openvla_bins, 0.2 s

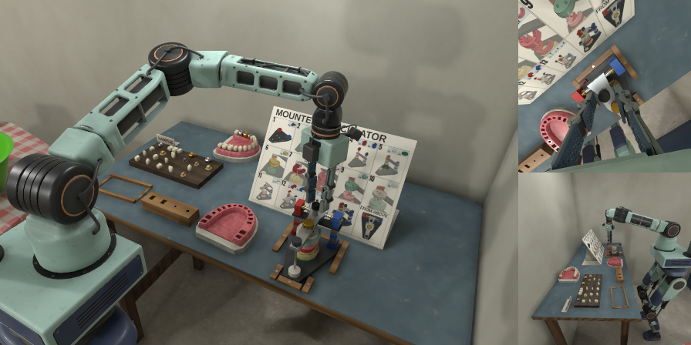R 144 66 946, -1 84 55, 60 44 -66, 36. Base. Camera 1586, 1 -83 -56

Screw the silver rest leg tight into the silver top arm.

127 131 130 129 129 128 66 128 128 128
